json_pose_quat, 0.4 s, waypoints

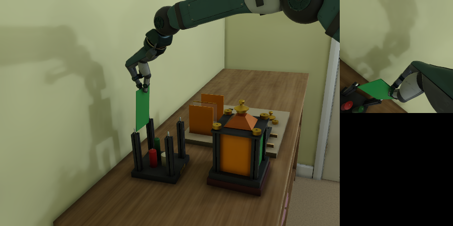R 461 -657 1055, -8 -10 -99, 64 -77 3, 0, tips 15 34 125, 17 46 124, 6 45 63. Base. Camera 664 258 1353, -28 -88 -38, -94 33 -6
{"arm": {"position": [0.461, -0.657, 1.055], "rotation": [0.034, 0.939, 0.338, -0.053], "gripper": 0.000, "thumb": [0.015, 0.034, 0.125], "index": [0.017, 0.046, 0.124], "middle": [0.006, 0.045, 0.063]}, "base": [0.000, 0.000, 0.000]}

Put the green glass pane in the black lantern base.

{"arm": {"position": [0.461, -0.658, 1.049], "rotation": [0.035, 0.939, 0.337, -0.054], "thumb": [0.017, 0.045, 0.121], "index": [0.019, 0.040, 0.121], "middle": [0.006, 0.044, 0.064]}}
